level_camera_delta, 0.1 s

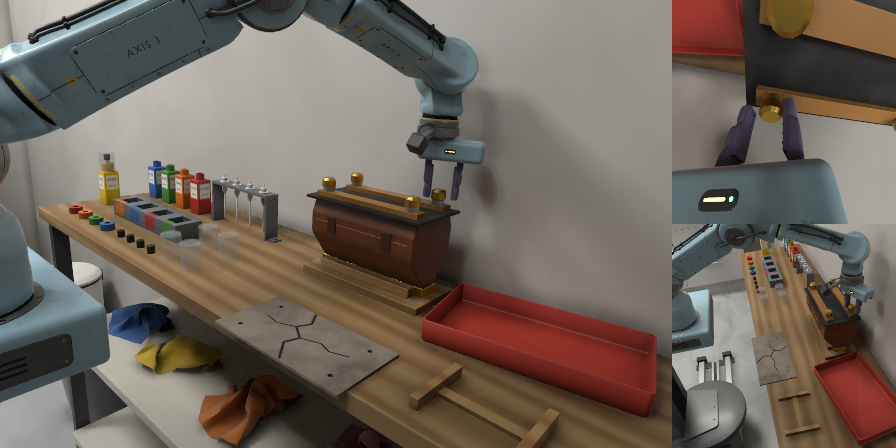R 170 163 787, -1 100 0, -95 -1 30, 34. Base. Camera 350, 1 28 96, 100 -5 0

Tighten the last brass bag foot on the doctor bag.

R499500493501447499500 B500500500
